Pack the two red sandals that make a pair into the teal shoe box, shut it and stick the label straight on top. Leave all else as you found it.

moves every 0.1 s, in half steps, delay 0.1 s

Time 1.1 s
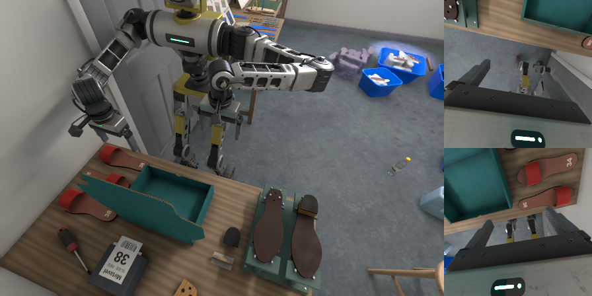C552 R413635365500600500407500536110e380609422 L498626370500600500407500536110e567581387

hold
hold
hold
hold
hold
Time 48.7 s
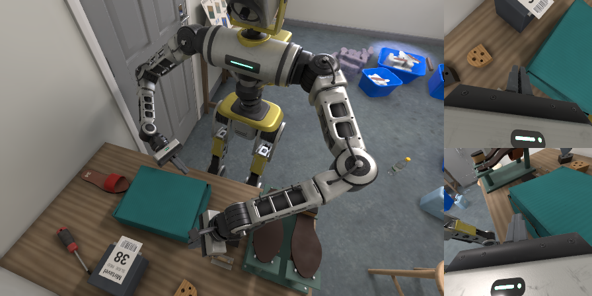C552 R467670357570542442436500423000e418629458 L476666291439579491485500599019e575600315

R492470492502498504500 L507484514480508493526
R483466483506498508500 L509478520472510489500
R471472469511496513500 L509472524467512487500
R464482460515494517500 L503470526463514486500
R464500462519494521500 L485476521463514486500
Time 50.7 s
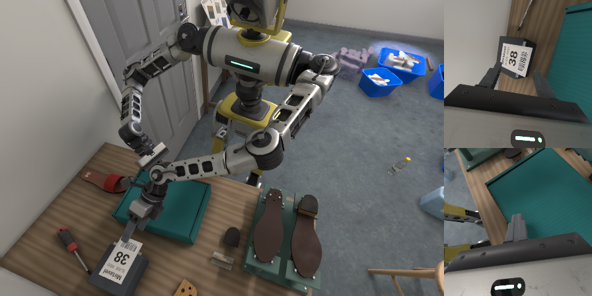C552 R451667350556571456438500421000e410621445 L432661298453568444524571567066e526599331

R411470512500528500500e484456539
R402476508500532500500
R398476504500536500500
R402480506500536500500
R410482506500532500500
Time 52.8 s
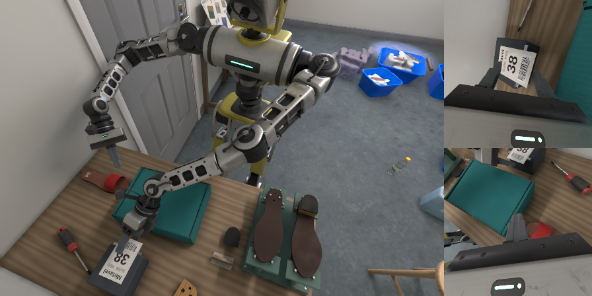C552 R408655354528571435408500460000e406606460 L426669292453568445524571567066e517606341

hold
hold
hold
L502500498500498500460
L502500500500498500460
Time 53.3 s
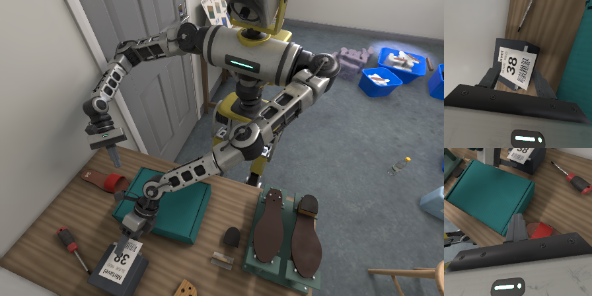C552 R408655354528571435408500460000e406606460 L426669291452568444524571567066e516607343

L500498500500500500460
L501498488498500500473
L501502488
hold
L500506496
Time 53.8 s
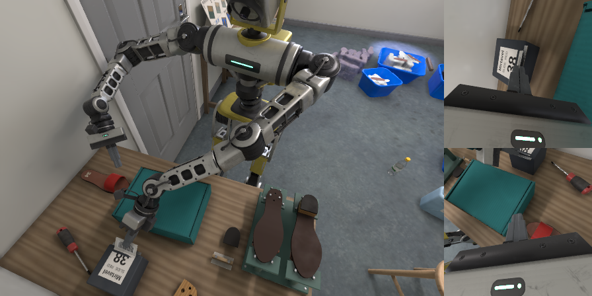C552 R408655354528571435408500460000e406606460 L426668292453568444523571567000e516606342

L500500496
L500490496
L500472496
L500448498
R500500500 L500436500
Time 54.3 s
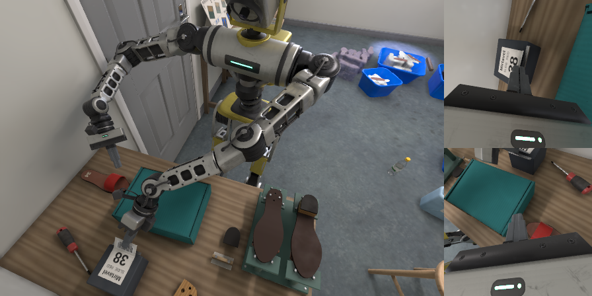C552 R408655354528571435408500460000e406606460 L426666291453568444523571567000e517604340

L504432506e518452465
L509438518e524450465
L519452535
L528472553502498500500
L537486570
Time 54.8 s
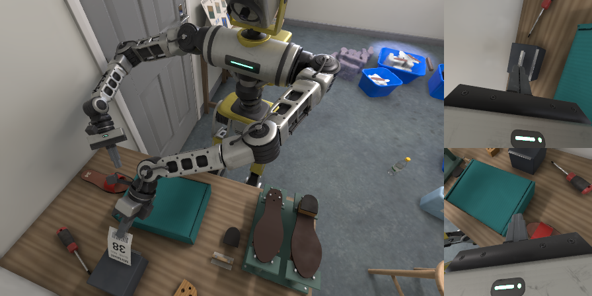C552 R408655354528571435408500460000e406606460 L428649295453568444523571567000e524593331

L543498580500496500500
L546504586e517490487
L546508588500496498500e510490492
L544506584
L539506574500498500500
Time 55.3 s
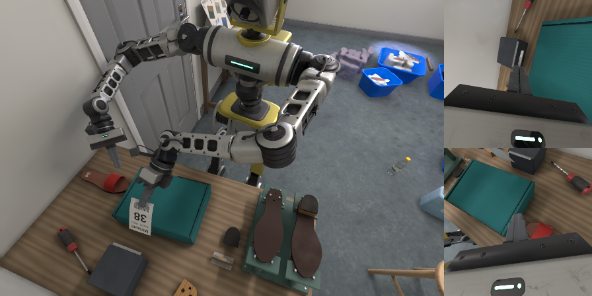C552 R408655354528571435408500460000e406606460 L440648318454568443521571567000e530589326

L530506557500498500500
L518504539
L509502522
hold
hold
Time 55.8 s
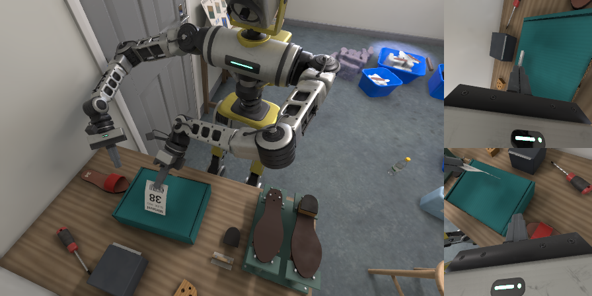C552 R408655354528571435408500460000e406606460 L447649331455568442520571567000e530590326

L500500500
hold
R504502496500498500500 L500502500500498500500
R515502487500494500500 L500506500
R529504473500484500500 L500510502
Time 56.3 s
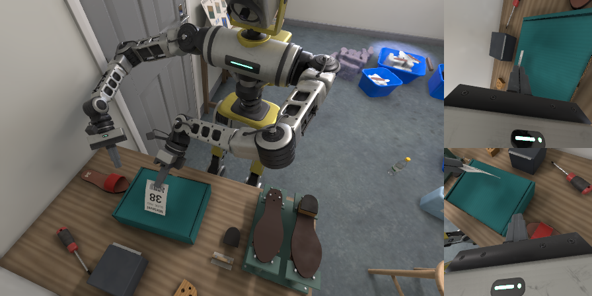C552 R408655354529571435409500459000e406607460 L447649332456568442520571568000e529590326

R544508458500474500500 L502516506
R559510442500466500500e505536424 L502522510500498498500
R571512433500458500500 L503526514
R577512429500456500500 L505528518
R577512427500456500500 L507530520
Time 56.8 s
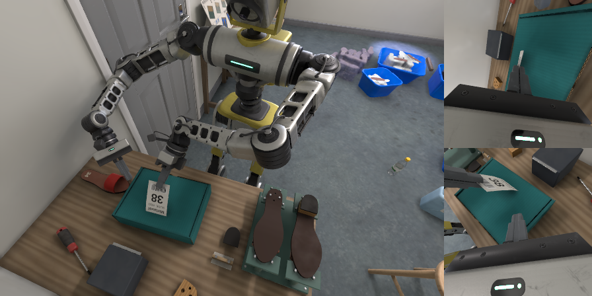C552 R422657341545571446423500436000e407616442 L447654334457569441520571568000e528593328

R573516433500460500500 L505528522
R565524443500466500500 L505530520
R554530454498476502500 L505530514e492512510
R541536468500486502500 L504530510
R527536481500494500500 L502526508
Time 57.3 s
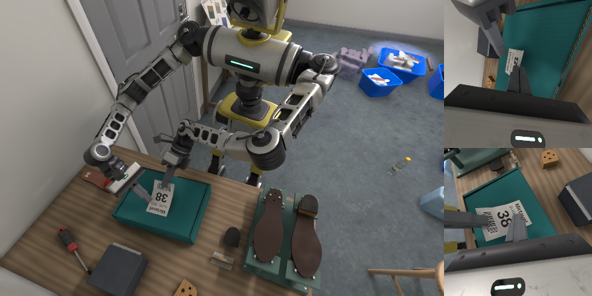C552 R442664323562571465451500413000e418622413 L449663339457568441520571568000e526599331

R517534489 L502522508
R508528494500500500500 L502518504
R502520498 L502512502
R500512500 L500506502
R500512500
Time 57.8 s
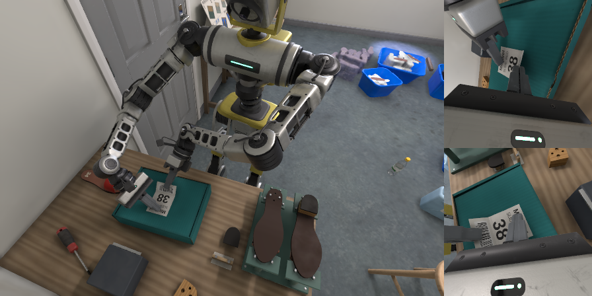C552 R445671321563570466453500412000e421624410 L449668340457568441520571568000e525602332

hold
hold
L500500500500500498514
hold
hold
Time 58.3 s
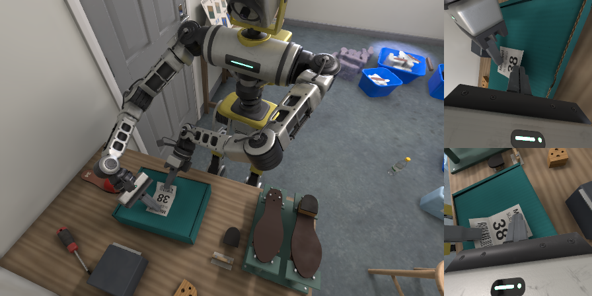C552 R445671321563570466453500412000e421624410 L449668340457568441520571568014e525602332

hold
L500498500
L504494504
L510488508
L518480511
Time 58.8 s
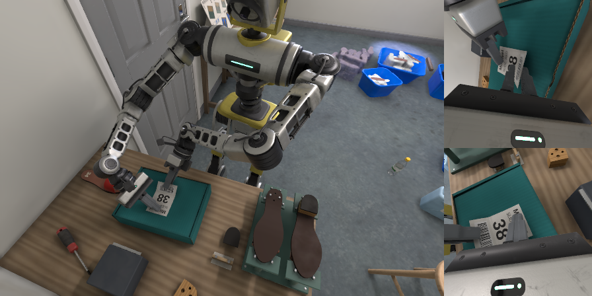C552 R445671321563570466453500412000e421624410 L450667341457569441520571568014e525602332

R500508502 L531470513
R500496506 L550464512
R505492522 L570460509e535474467
R514490545e476500551 L588456504e548468462
R516500549 L592458500e552468462
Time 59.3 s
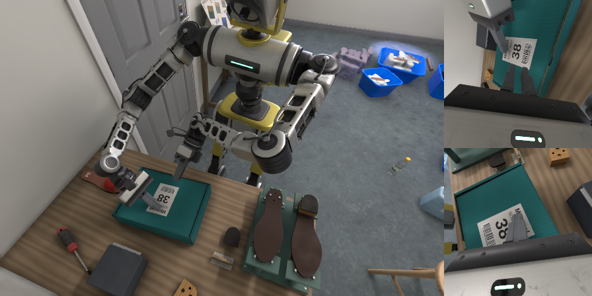C552 R446670323562571466453500412000e420624413 L461659345457569441520571568014e531597326

R509510532 L584462498
R503514514 L566472495
R502512504 L544482496
R502512502 L526492499
L510498498
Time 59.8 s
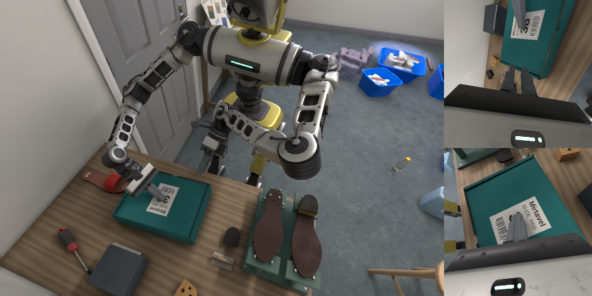C552 R448671331562570466452499412000e417625421 L481649345457568441520571568014e543591319

R502508504
R502496506
R507492522
R514492545
R514500551
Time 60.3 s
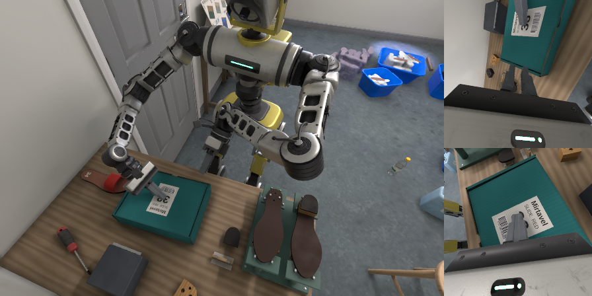C552 R449670334562571466452500412000e415625426 L483649344457569441520571568014e544591319

R509508532
R503514512
R502514504
R502512502
hold
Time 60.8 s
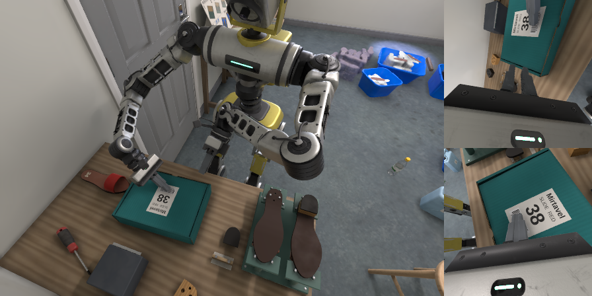C552 R451671340562570466452499412000e414626431 L483649344457568441520571568014e543591319

R502506502
R502492504
R502486506
R500488502
hold
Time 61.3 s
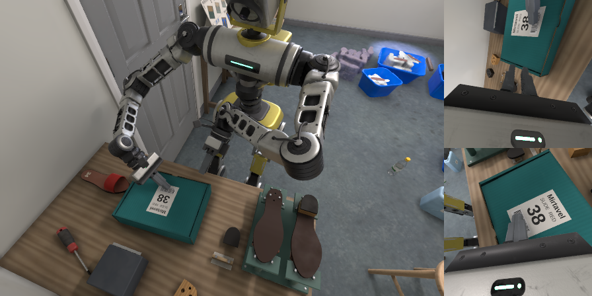C552 R451670341562571466452500412000e414625431 L483649344457569441520571568014e543591319

hold
hold
R498492502500500500540 L500500500500500500540
R492482504500500500540 L500500500500500500540
R482468507500502500540 L500500500500500500537
R474460511500506500520
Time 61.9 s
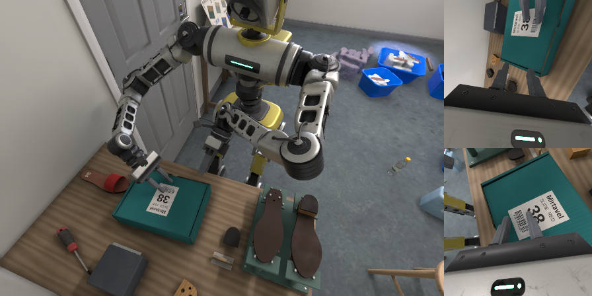C552 R450668341562571466452500412040e413624432 L483649344457569441520571568053e543591319

R455458516500516500500
R439464521500526500500e478468549
R423476525500534500500e479464561
R411486526500540500500
R407490528500544500500
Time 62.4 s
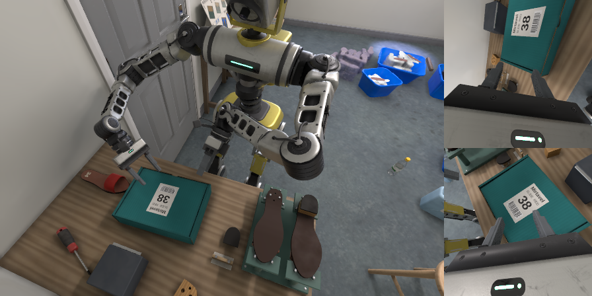C552 R436658346554571455436500423060e408617443 L483649344457569441520571568060e543591319

R407492528500546500500
R415492524500542500500
R427494521500534500500
R449496516500524500500
R470496511498516500500
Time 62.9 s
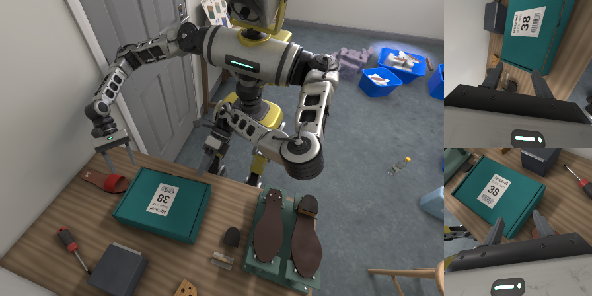C552 R412656353533571438411500453060e406608458 L483649344457569441520571568060e544591319

R486500505
hold
hold
hold
hold
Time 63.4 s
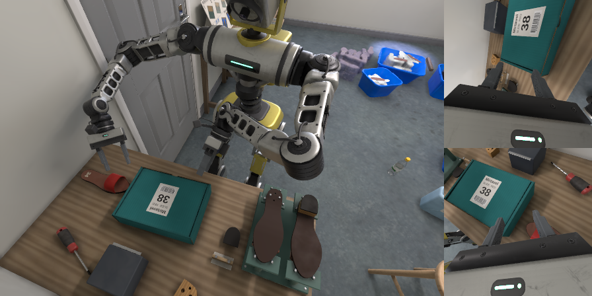C552 R407655354528570435408500460060e406606460 L483649344457569441520571568060e543591319

hold
hold
hold
hold
hold
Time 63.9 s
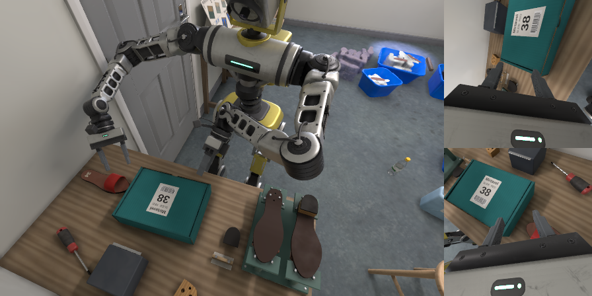C552 R408655354528570435408500460060e406606460 L483649344457569441520571568060e543591319

done
